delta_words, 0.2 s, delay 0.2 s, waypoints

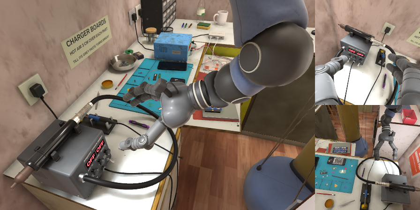R -83 343 332, -85 51 15, 4 -22 98, 112, tips 0 -68 176, 15 67 178, -15 67 178. Base. Camera 1382, -2 66 75, 100 4 0

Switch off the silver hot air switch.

R right 5 up 9 away 2 tipaway 0 open 1t500500500i500500500m500500500 B500500500
